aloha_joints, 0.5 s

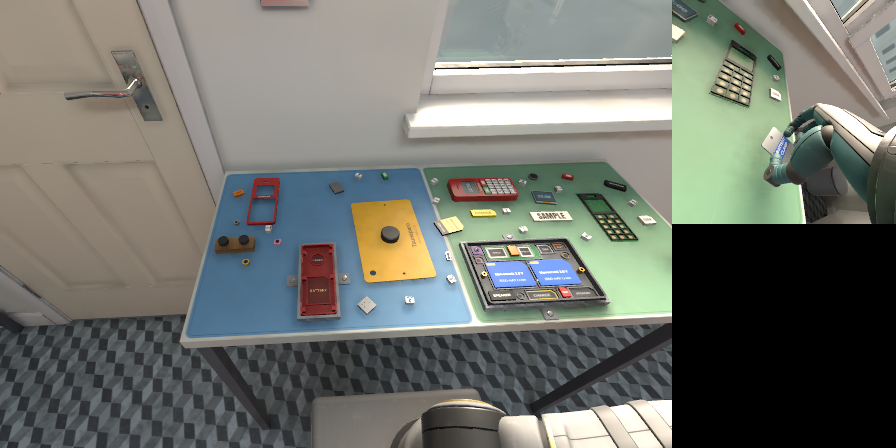R joints 99 60 70 59 -45 54 -16, 346 -524 831, 0 -1 -100, 84 -55 0, 18, tips 14 18 91, 14 59 92, 5 37 54. Torso joints 356. Base. Head -3 48. Camera 18 153 1327, 67 -4 -74, -5 -100 0
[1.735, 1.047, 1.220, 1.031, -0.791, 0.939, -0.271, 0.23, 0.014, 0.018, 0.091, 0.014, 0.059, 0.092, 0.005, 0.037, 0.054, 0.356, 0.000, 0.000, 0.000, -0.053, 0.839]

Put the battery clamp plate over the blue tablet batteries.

[1.725, 1.031, 1.226, 1.001, -0.777, 0.974, -0.279, 0.04, 0.014, 0.021, 0.090, 0.014, 0.054, 0.090, 0.005, 0.037, 0.054, 0.356, 0.000, 0.000, 0.000, -0.056, 0.839]
